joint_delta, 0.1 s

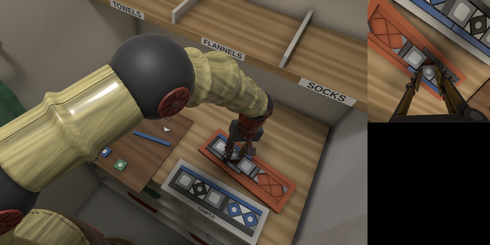R joints 23 39 31 69 1 42 -57, 655 -258 47, 0 1 -100, -56 83 1, 35. Torso joints 263. Base. Camera 193 -290 845, 49 27 -83, 52 -85 3

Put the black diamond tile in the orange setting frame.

R500502501500500497500498
